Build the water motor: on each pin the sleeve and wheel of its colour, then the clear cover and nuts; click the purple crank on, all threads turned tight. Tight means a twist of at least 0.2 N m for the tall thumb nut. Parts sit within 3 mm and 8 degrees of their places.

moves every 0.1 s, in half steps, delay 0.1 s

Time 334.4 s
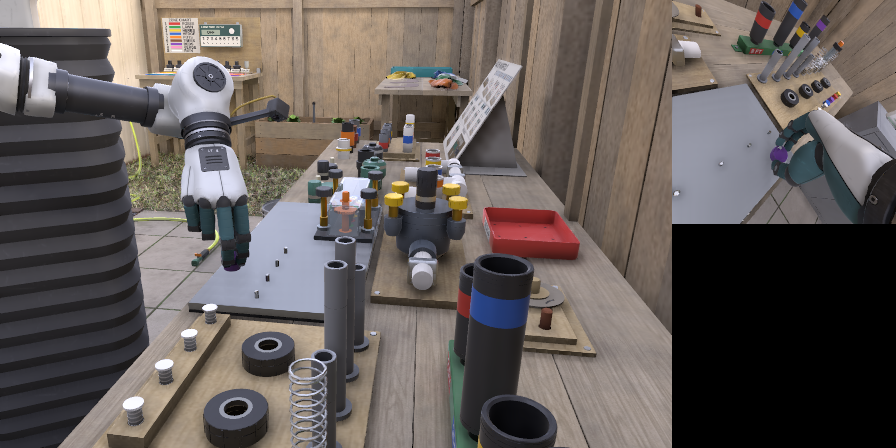C519 R469566413500600500531500405020t515528624i524563625m506563625r490541557l478541551e384505416

R579462602i499492498
R579464602
R579464603
R576466600
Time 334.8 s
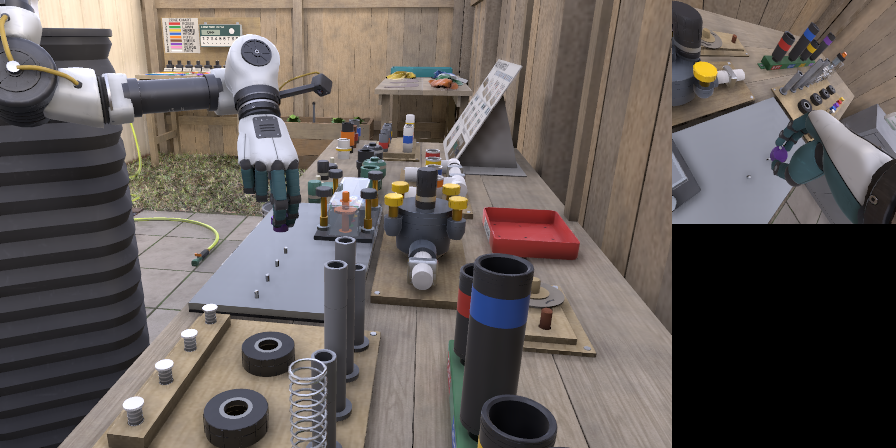C519 R485559432500600500530500405020t515528624i524563625m506563625r490543556l478542551e398517440

R573466599
R566470589
R557474575
R542484557
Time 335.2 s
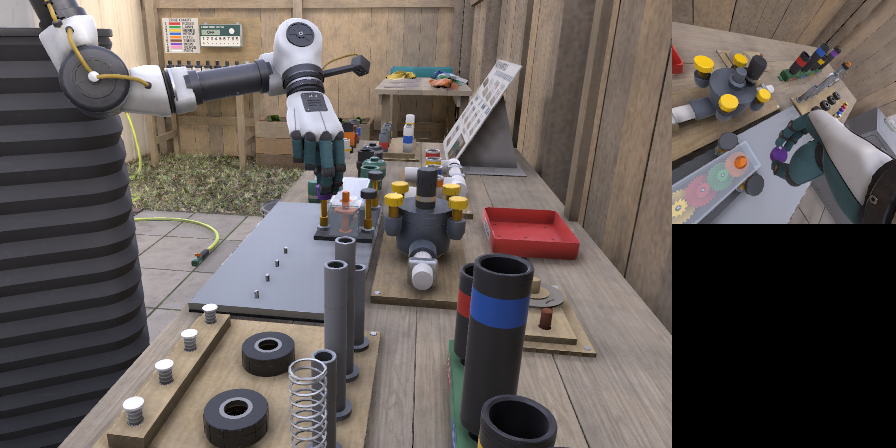C519 R499553451500600500530500405020t515528624i524563625m506563625r490543556l478542551e413517462

R529496541
R514504522
R503502509502498499500
R499498503
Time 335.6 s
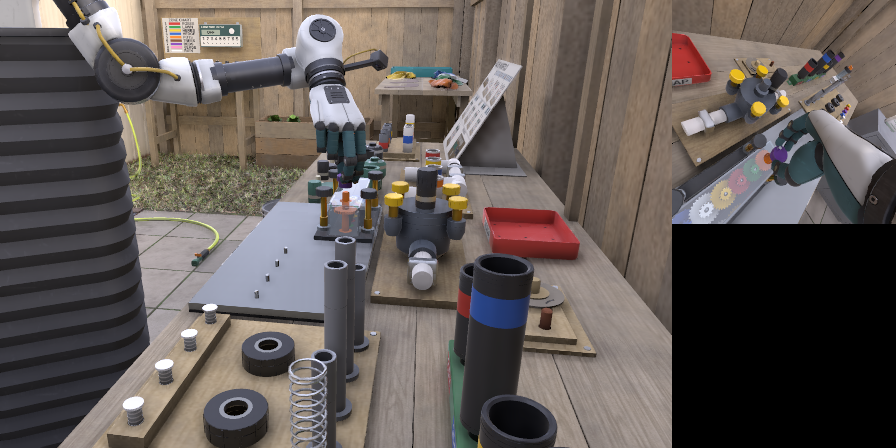C519 R506552460500600500530500405020t515528624i524563625m506563625r490543556l478542551e419514472

hold
hold
hold
Rt500515496
hold
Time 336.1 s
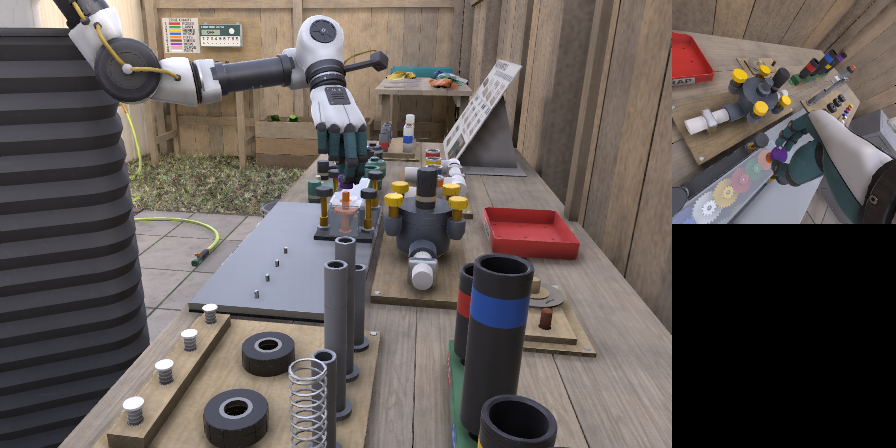C519 R507553460500600500531500405020t515528624i524563625m506563625r490543556l478542551e419514472

hold
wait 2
R495496498
hold
hold
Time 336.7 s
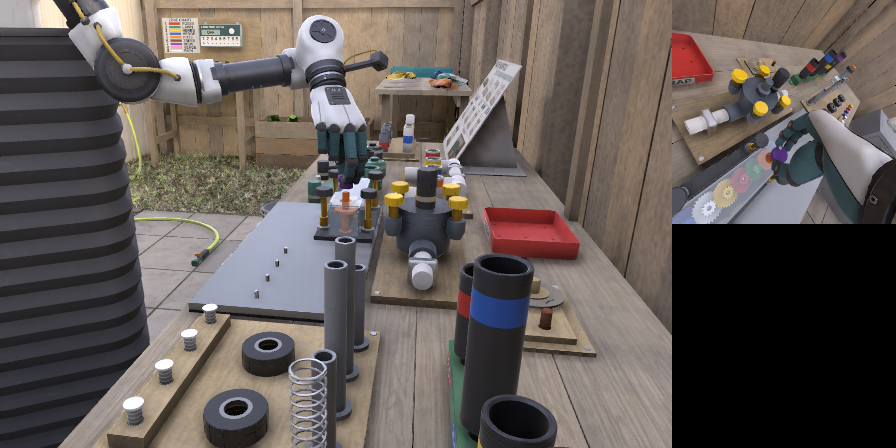C519 R506553460500600500531500405020t515528624i524563625m506563625r490543556l478542551e419514471

hold
R496500501
R496504501
R496506501
R498506501
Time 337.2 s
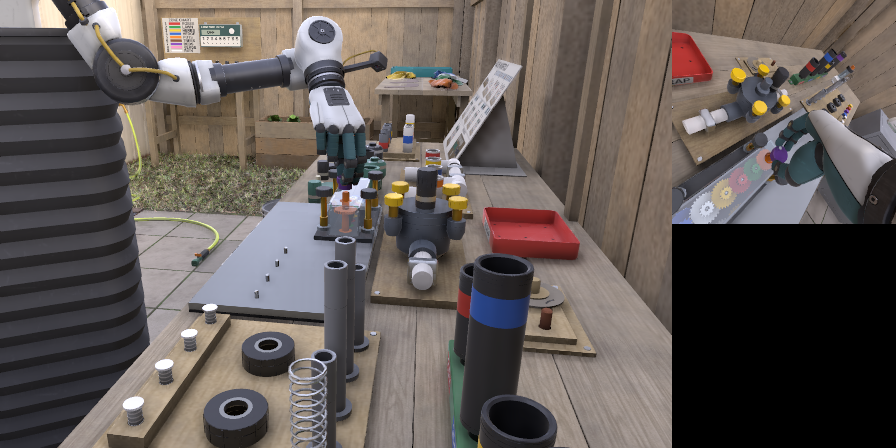C519 R506553460500600500531500405020t515528624i524563625m506563625r490543556l478542551e419515471

R498506501
R498506501
R496504501
R496502501
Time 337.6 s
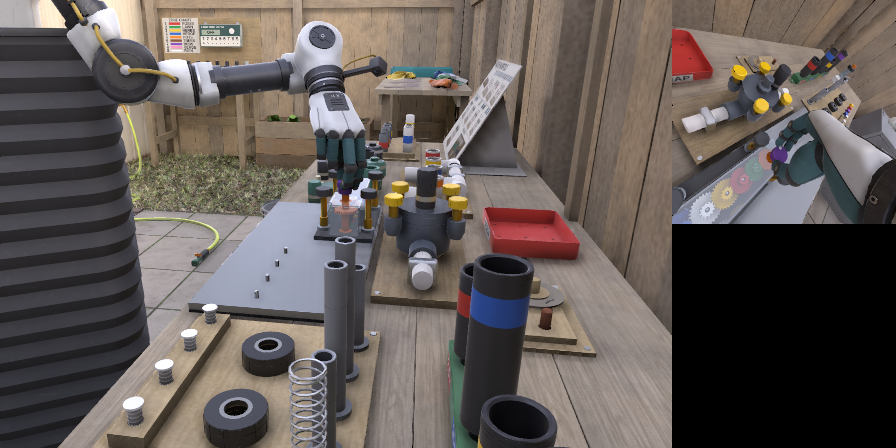C519 R506555459500600500531500405020t515528624i524563625m506563625r490543556l478542551e419515471

R496502501
hold
R498500501
hold
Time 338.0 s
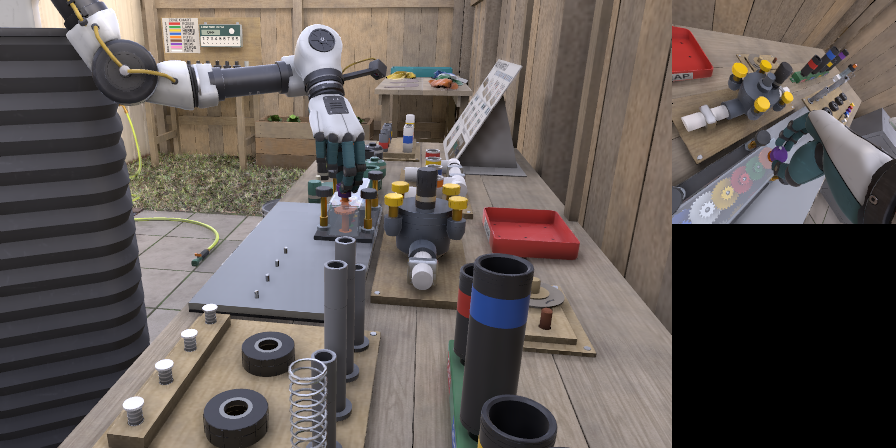C519 R506556460500600500531500405020t515528624i524563625m506563625r490543556l478542551e418515471

R498496501
hold
hold
hold
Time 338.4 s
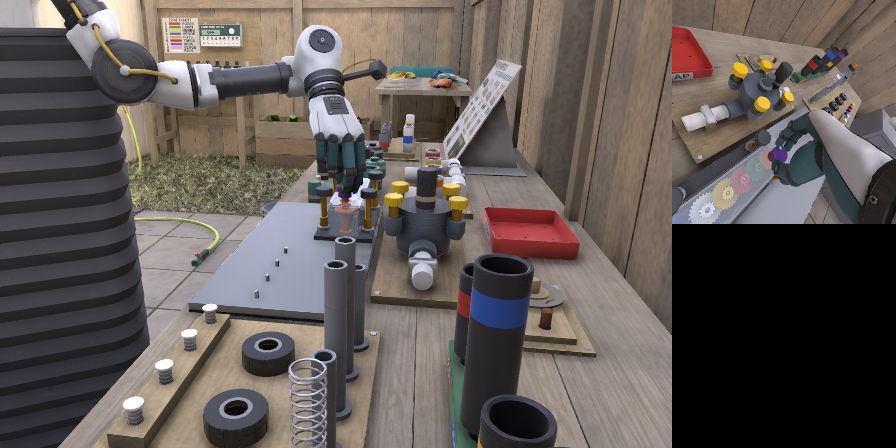C519 R506556460500600500531500405020t515528624i524563625m506563625r490543556l478542551e418515471

R498502501t502525491i498487495m500487494r499500501l500499501
R498506501t504537484i497481492m499482491
R498510501t504538483i497481492m499481491
R496512501t504539482i497480492m500481491r500500499l501500500
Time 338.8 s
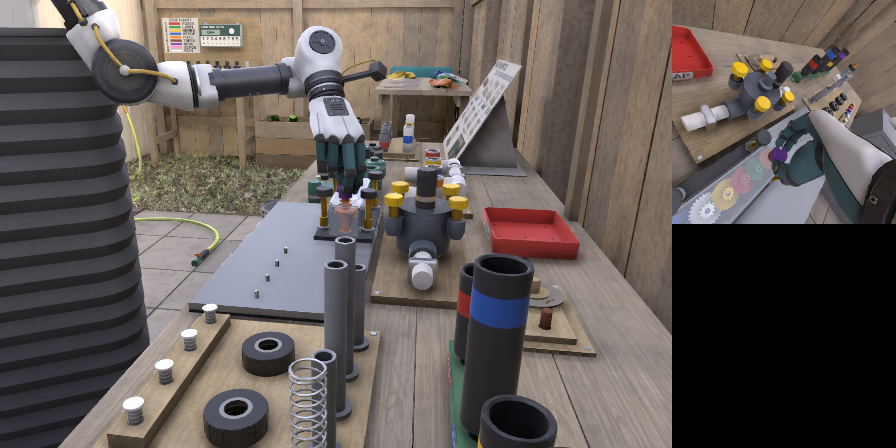C519 R506557459500600500531500405019t515528624i524562625m505563624r490543557l478541551e418515471

R496516501
R496520499
R496526501
R496528501
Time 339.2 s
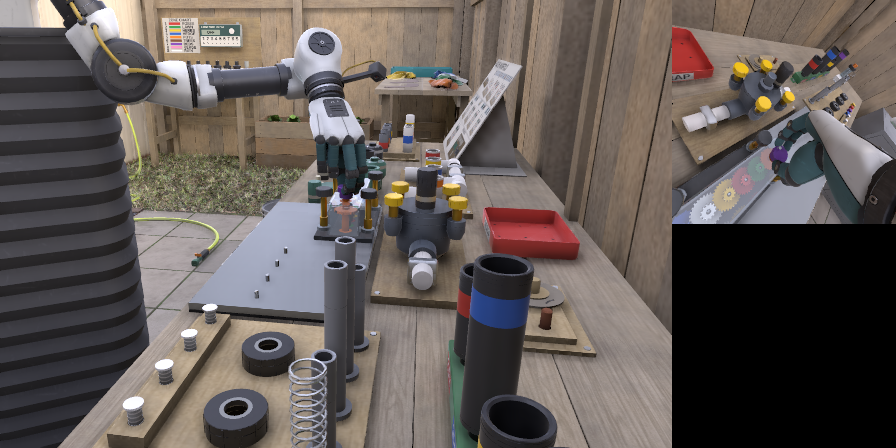C519 R506557459501600500531500405018t514528624i525561625m508562624r490543556l478541551e418515471

R494526502t506541481i496483493
hold
hold
R494512502
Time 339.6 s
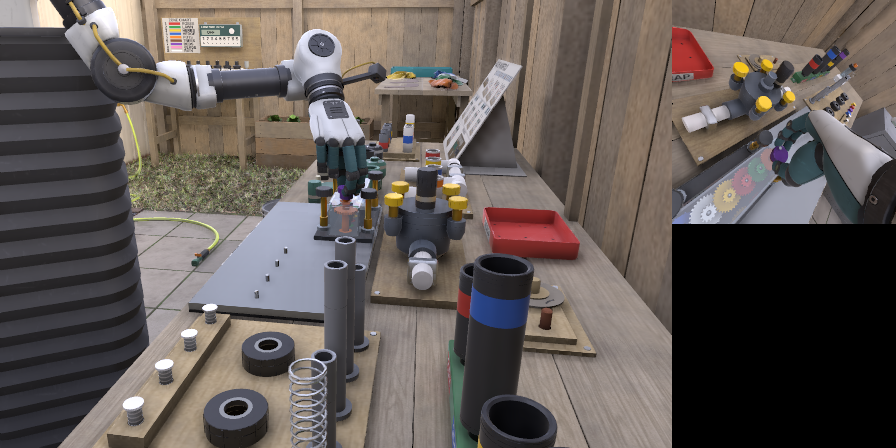C519 R506558459502600500531500405018t514527624i525560624m508562624r490543556l478541551e419515471

R494498502
R494490502
R496484501
R497478503
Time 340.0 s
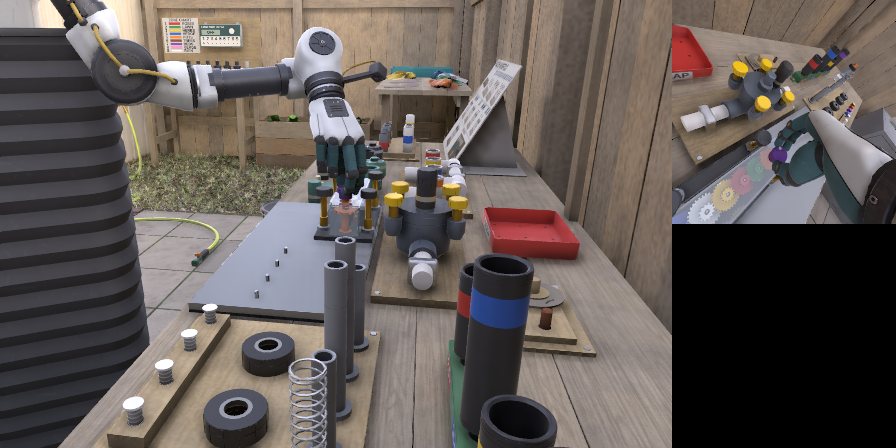C519 R506557459500600500531500405019t514528624i525560625m508562625r490543556l478541551e418515471

R497476503
R496480501
R498486501
hold
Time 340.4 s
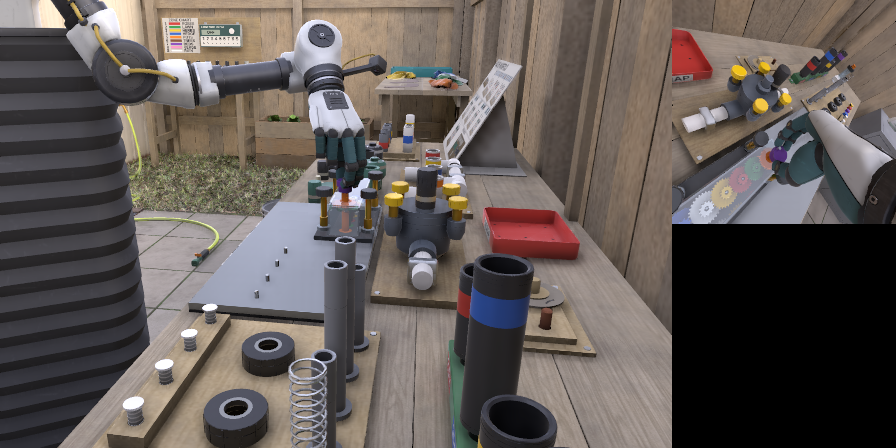C519 R506554460500600500531500405019t514528624i525560625m508562625r490543556l478541551e418515471

hold
R498496501
R498504501
R498508501
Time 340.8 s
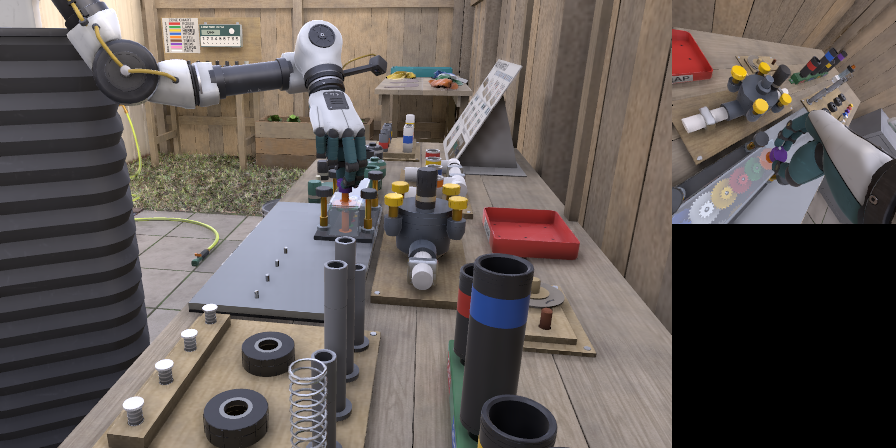C519 R506555459500600500531500405019t514528624i525560625m508562625r490543556l478541551e418515471

R496512501
hold
R496504501
hold
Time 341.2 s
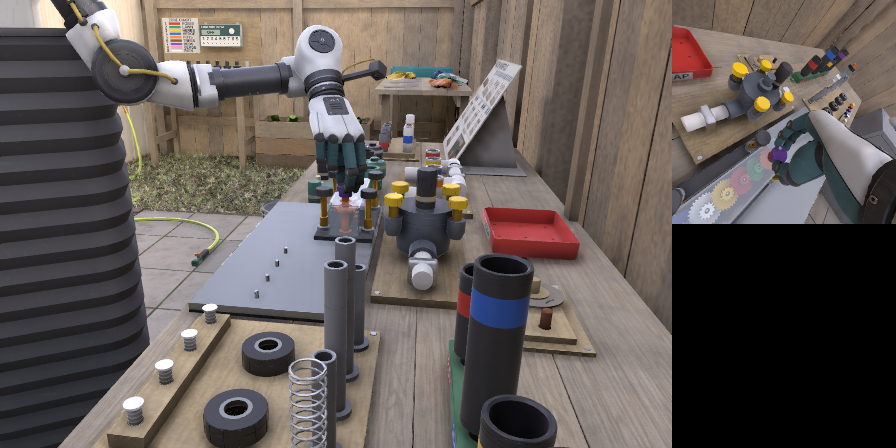C519 R506556459500600500531500405019t514528624i525560625m508562625r490543556l478541551e418515471

hold
hold
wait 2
Rt502522493i497491497m498490496
Rt500499500i500499500m500499500
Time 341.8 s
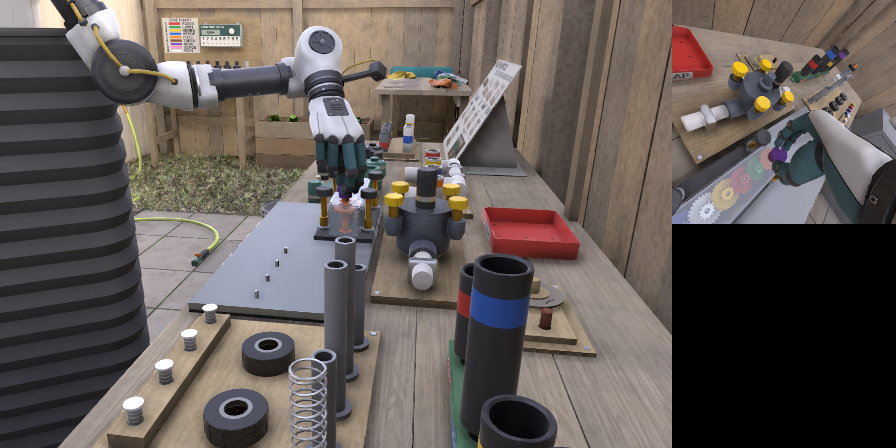C519 R506557459500600500531500405019t514528624i525560625m508562625r490543556l478541551e418515471

Rt500498500i500502500m500502500
Rt500497500i501504500m501504500
Rt500492499i500511500m500510500r500499502l500499502
Rt501488499i499516500m499515500r500497503l500499504
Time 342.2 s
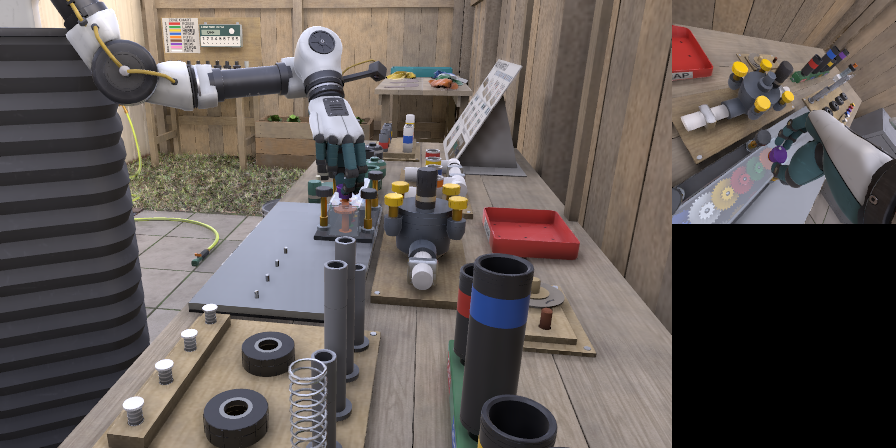C519 R506557459500600500531500405026t514524624i526564625m508566625r490543556l478541551e418515471

Rt501492500i498512500m499510500r500498506l500499503
Rt501497500i499505500m499504500r500499504l501499505
Rt500501500
Rt500501500m499500500r500500502l501499504
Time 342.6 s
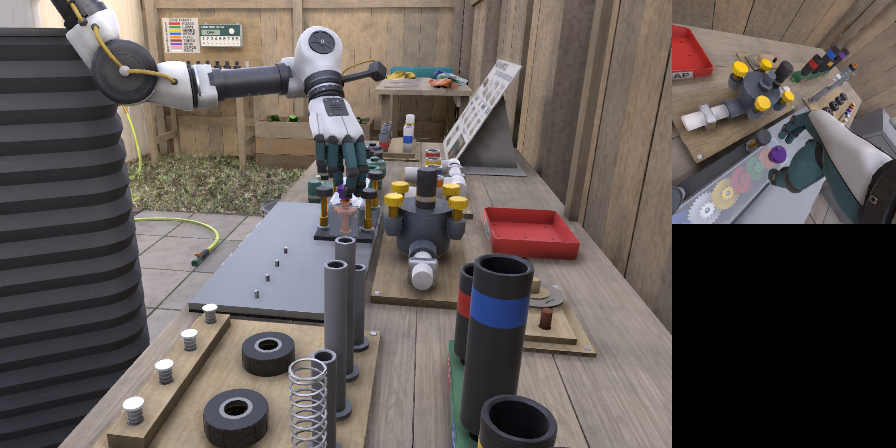C519 R506557459500600500531500405048t515515624i524578625m507578625r490540562l478539557e418515471

Ri499500500r500500502l500500502
R498494501r500500502
R498484501r500500502
R498468501r500500502
R488458502
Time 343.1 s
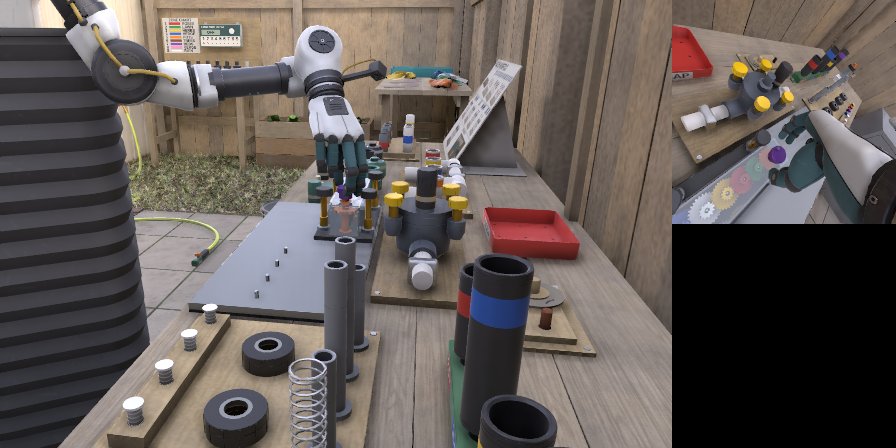C519 R506556459500600500531500405047t515515624i523578625m506578625r490540565l478539559e418515471

R469458503500496500500
R441460500498490501500
R413454499498482501500
R398452500500480500500
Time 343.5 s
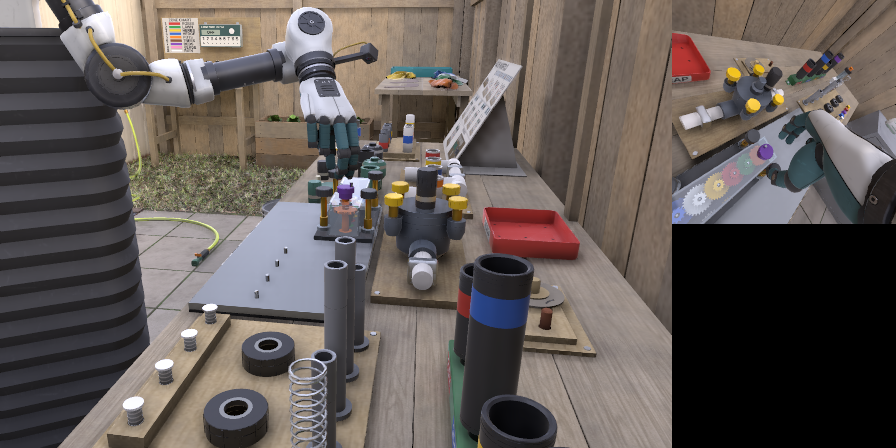C519 R501549459500600500533500406047t515515624i523578625m506578625r490540566l478539559e414517469

R398454500500480500500
R413462501500484500500
R432470501501488502500
R456480501501492502500
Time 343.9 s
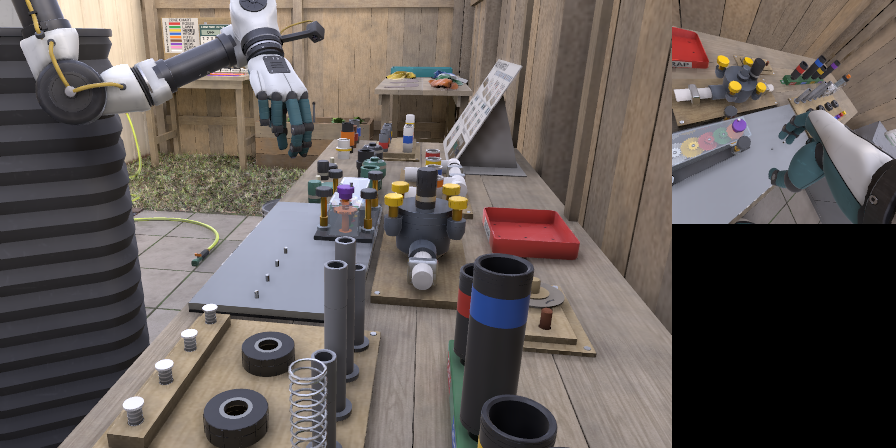C519 R482540459501600500545499411047t515515624i523578625m506578625r490540566l478539559e398522464

R479490501
hold
hold
hold
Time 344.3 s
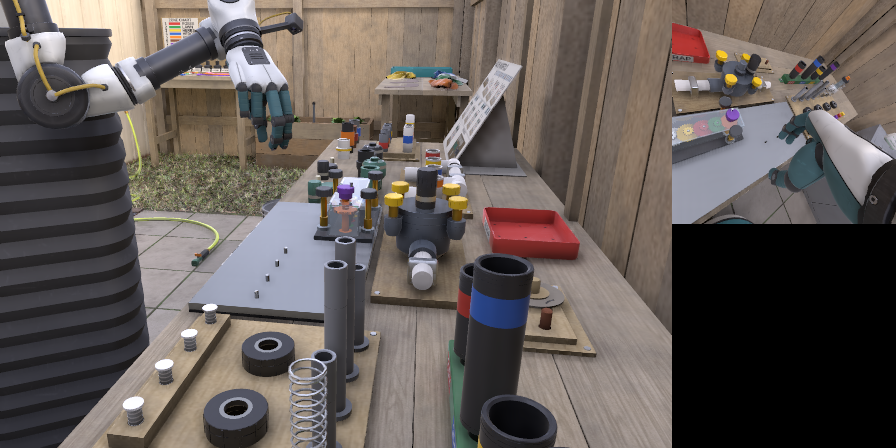C519 R476538459500600500548500413047t515515624i523578625m506578625r490540566l478539559e393523463

hold
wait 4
R501498504
hold
hold
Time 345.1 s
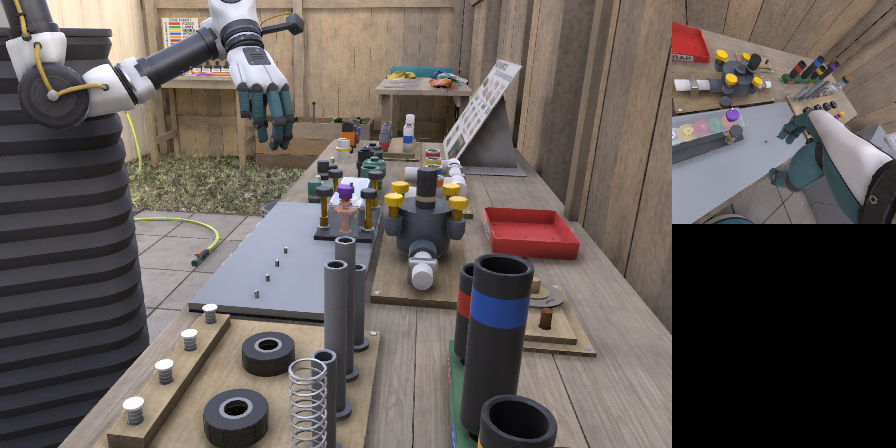C519 R477538459500600500548500412047t515515624i523578625m506578625r490540566l478539559e394523463

hold
hold
hold
hold
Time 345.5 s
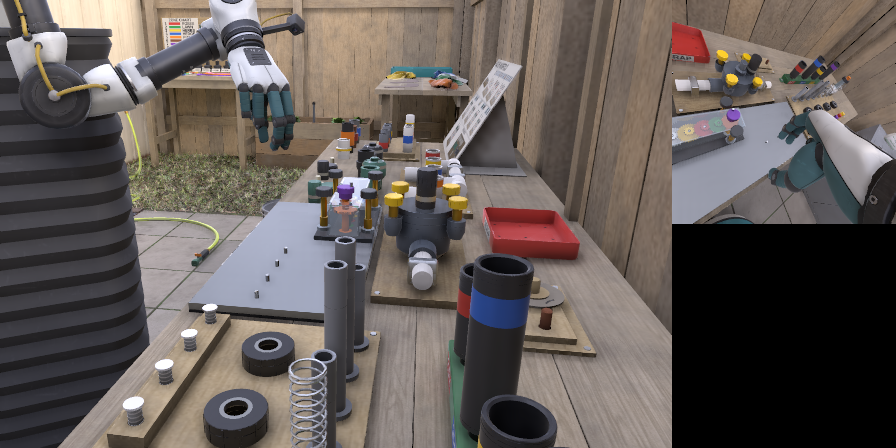C519 R477538459500600500548500412047t515515624i523578625m506578625r490540566l478539559e394523463

hold
hold
hold
hold
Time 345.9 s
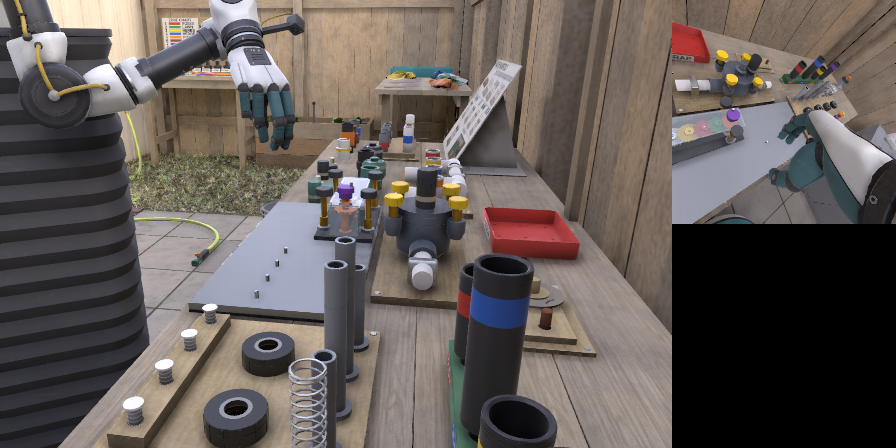C519 R477538459500600500548500412047t515515624i523578625m506578625r490540566l478539559e394523463

done
